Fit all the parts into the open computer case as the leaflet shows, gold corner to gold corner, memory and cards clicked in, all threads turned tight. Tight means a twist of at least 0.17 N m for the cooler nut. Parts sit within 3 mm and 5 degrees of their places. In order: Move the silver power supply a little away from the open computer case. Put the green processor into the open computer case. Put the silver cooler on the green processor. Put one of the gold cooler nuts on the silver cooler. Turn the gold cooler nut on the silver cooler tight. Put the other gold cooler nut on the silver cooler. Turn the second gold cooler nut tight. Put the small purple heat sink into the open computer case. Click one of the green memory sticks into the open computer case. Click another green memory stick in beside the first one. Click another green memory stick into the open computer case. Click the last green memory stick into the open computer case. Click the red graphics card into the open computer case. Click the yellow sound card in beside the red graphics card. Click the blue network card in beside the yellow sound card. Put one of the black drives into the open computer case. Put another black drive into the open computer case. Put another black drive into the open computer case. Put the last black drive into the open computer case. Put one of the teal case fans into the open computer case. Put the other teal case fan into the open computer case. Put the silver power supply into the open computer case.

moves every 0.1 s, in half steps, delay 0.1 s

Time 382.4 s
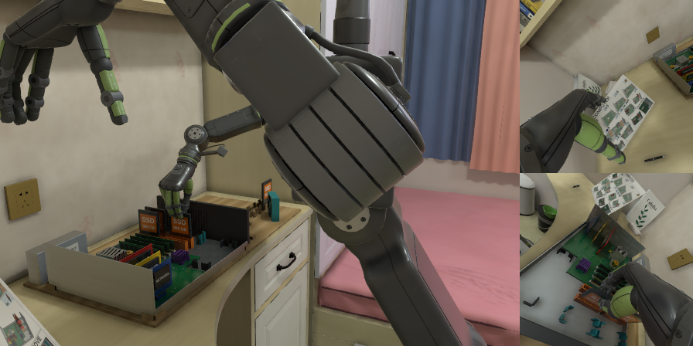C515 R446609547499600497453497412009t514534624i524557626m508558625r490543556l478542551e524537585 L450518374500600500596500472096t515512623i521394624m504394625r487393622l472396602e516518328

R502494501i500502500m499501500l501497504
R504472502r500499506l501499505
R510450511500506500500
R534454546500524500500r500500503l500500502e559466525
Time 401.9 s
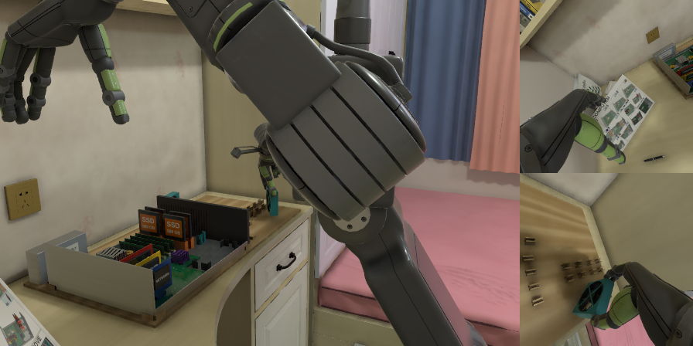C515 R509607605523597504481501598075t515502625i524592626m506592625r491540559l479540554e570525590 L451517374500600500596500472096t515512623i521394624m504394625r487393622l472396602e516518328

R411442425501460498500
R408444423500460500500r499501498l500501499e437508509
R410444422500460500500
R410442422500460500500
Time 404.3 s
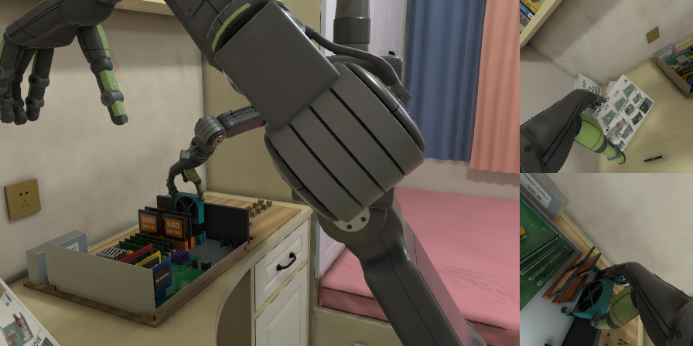C515 R450598555512597521411501545075t515502624i524592625m506592625r490543555l478542551e524537585 L450518374500600500596500472096t515512623i521394624m504394625r487393622l472396602e516518328

R503534503
R503532503502498501500
R501518503
R502510501499500502500
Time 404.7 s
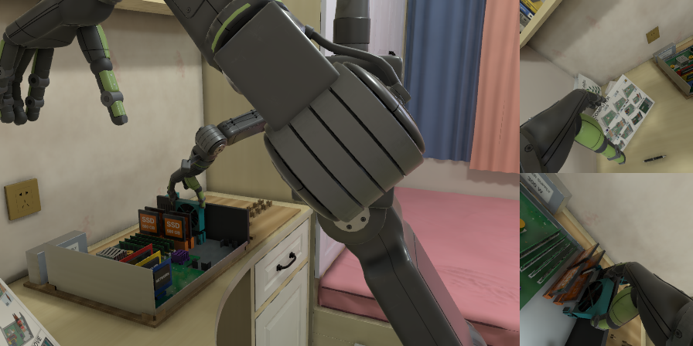C515 R451604556511597522410500544075t515502624i524592625m506592625r490543555l478542551e524539585 L450518374500600500596500472096t515512623i521394624m504394625r487393622l472396602e516518328

R503506499
R502506501
R502506501e496494500
R503508499e496496500
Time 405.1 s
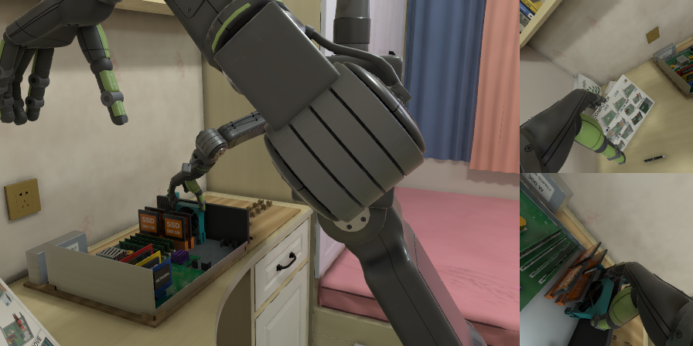C515 R451607556510597522410500544075t515502624i524592625m506592625r490543555l478542551e524540584 L450518374500600500596500472096t515512623i521394624m504394625r487393622l472396602e516518328

R503508499
R504510500
R502510501
R502514501
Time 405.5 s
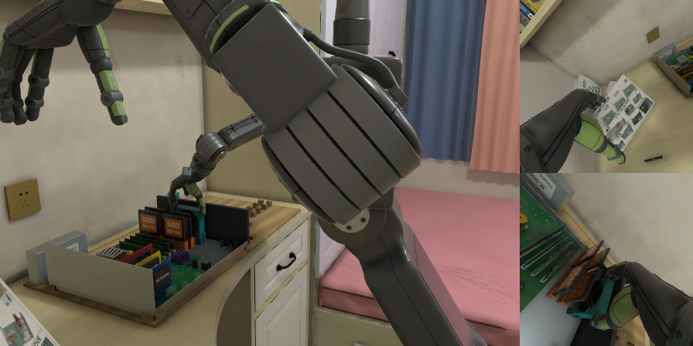C515 R451609556510597522410500544075t515502624i524592625m506592625r490543555l478542551e523540584 L450518374500600500596500472096t515512623i521394624m504394625r487393622l472396602e516518328

R502516501
R502514501
R502512501
R502510501
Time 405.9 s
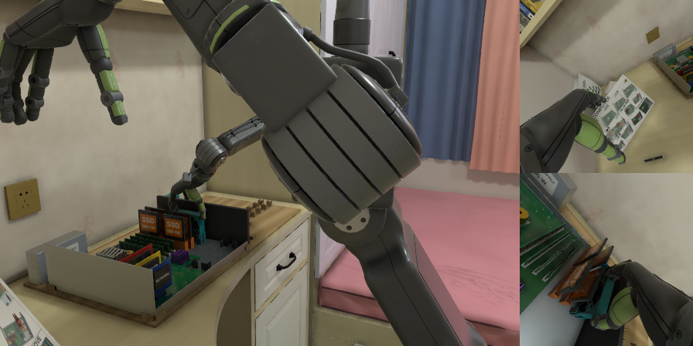C515 R451612556511597522410500544075t515502624i524592625m506592625r490543555l478542551e523542584 L450518374500600500596500472096t515512623i521394624m504394625r487393622l472396602e516518328

R502506501
R502502501t502523500m499488499
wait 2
Rt501512501i500495501m500494500
Rt500500499i501500500m501500500
Rt500498500i500502500m500502500
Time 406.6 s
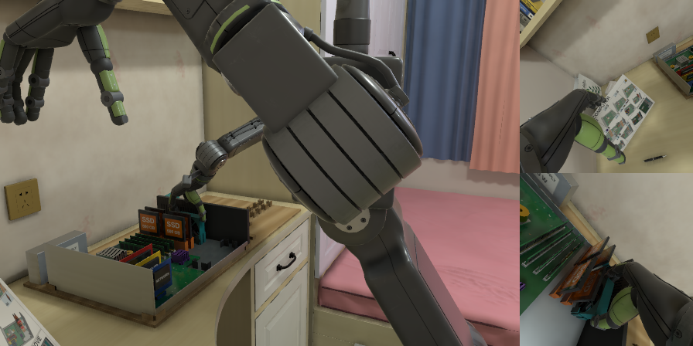C515 R451614556511597522410500544076t515501624i524592626m506592625r490543555l478542551e523543583 L450518374500600500596500472096t515512623i521394624m504394625r487393622l472396602e516518328

Rt500496500i500504500m500504500
hold
hold
R504482502r500499504l500498503
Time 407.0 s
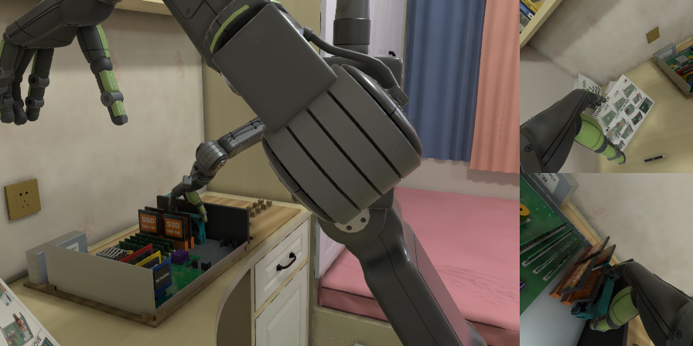C515 R451614556511597522410500544084t515497624i524596626m506596626r490543555l478542551e523543583 L450518374500600500596500472096t515512623i521394624m504394625r487393622l472396602e516518328

R503454503500498500500l501497505
R506434529500482500500i499500500r500498507l501497505
R515436573500458500500r500499503l501499504
R522450598500442500500r500500502l500500504
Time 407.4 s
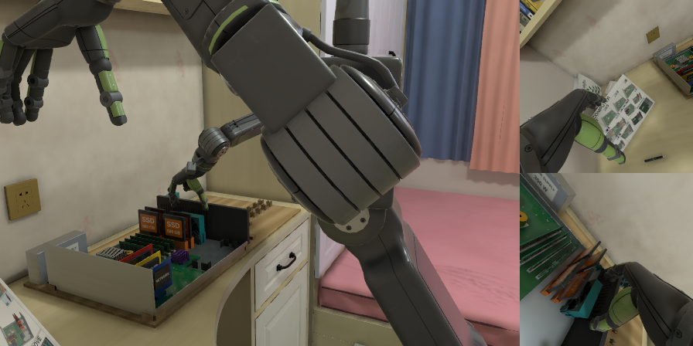C515 R452602563507597523405500530084t515497624i524597626m506596625r490541562l479539556e533536588 L450518373500600500596500472096t515512623i521394624m504394625r487393622l472396602e516518328

R523468598500440500500r500500502e603450525
R521480593498444499500e582460513
R518484583500452500500r500500502l501500501e557472506
R514488570499458502500r500500502
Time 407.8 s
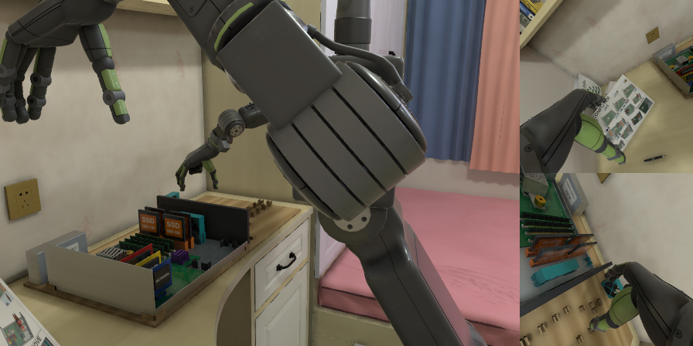C515 R456597582499597524400500492084t515497624i524597626m506596625r490541564l478539559e548528592 L451517374500600500596500472096t515512623i521394624m504394625r487393622l472396602e516518328

R511490558499464502500r500500502
R509492544502474501500
R504496524502484501500
R503498508500492500500
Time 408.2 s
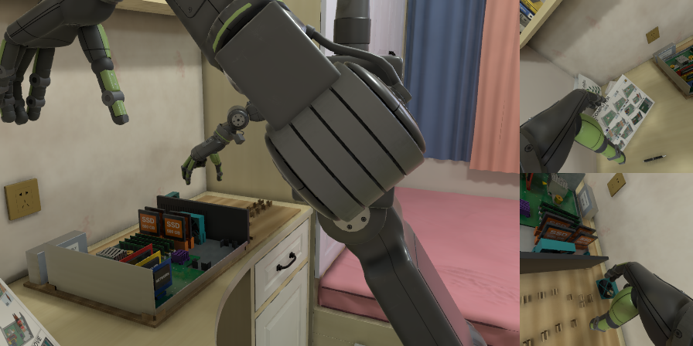C515 R457596593492597523405499469084t515497624i523597626m506596625r490541565l479539559e555526592 L451518374500600500596500472096t515512623i521394624m504394625r487393622l472396602e516518328

R502498501
hold
hold
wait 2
R499500497
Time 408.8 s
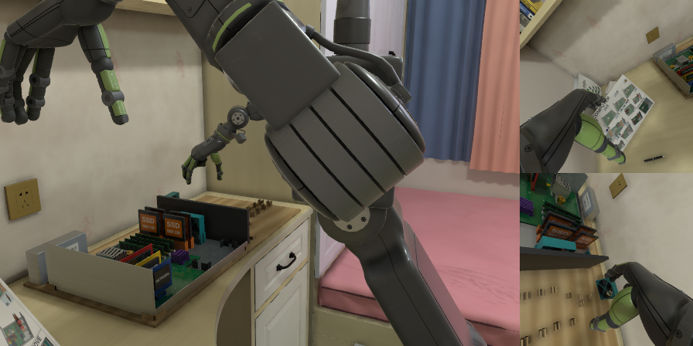C515 R457596594492597523405499468084t515497624i523597626m506596625r490541566l479539559e555526592 L451518374500600500596500472096t515512623i521394624m504394625r487393622l472396602e516518328

hold
hold
R503498499
hold
B500500501
